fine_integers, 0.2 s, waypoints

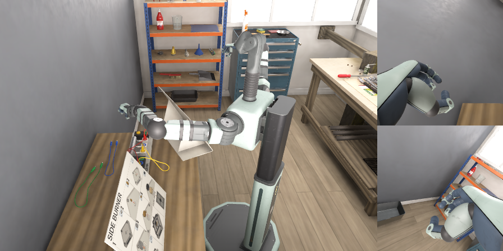R 492 -623 1180, 33 25 -91, 90 -37 22, 11, tips 15 23 91, 15 56 92, 5 37 62, -9 33 55. L 718 203 1030, 55 -5 -83, -81 22 -55, 10, tips 15 -23 90, 15 -56 92, 6 -37 62, -9 -34 55. Base. Camera -336 1129 1839, 46 -70 -55, -84 -54 -1
49172,-62316,118024,-25014,-17513,-6579,1078,1474,2295,9087,1494,5586,9170,549,3681,6187,-857,3350,5537,71785,20278,103017,-16503,20900,-5554,1032,1459,-2323,9023,1474,-5561,9153,555,-3670,6192,-868,-3382,5537,0,0,0

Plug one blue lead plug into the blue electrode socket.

49163,-62294,118044,-25063,-17432,-6585,1126,1489,2288,9038,1491,5607,9168,549,3704,6202,-859,3349,5548,72705,29207,98931,-22156,19005,-6482,1034,1481,-2331,9066,1460,-5612,9161,552,-3706,6053,-871,-3476,5484,-4,-11,1
